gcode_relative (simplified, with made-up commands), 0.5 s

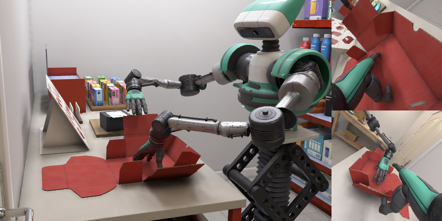R 490 -170 1009, 5 32 -94, 12 94 33, 96, tips 16 15 107, 27 143 97, 5 153 101, -18 145 98, -38 124 84. L 488 57 875, 1 11 -99, -12 99 11, 96, tips 15 -18 106, 26 -145 96, -3 -159 94, -17 -147 95, -38 -124 85. Base. Camera 839 1270 1379, -29 -93 -22, -95 30 1

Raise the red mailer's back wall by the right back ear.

T1 G91 G1 X74.9 Y42.7 Z12.9 A-19.4 B-4.1 C3.1 S96.0
T2 G91 G1 X0.0 Y0.0 Z0.0 A0.0 B0.0 C0.0 S95.8
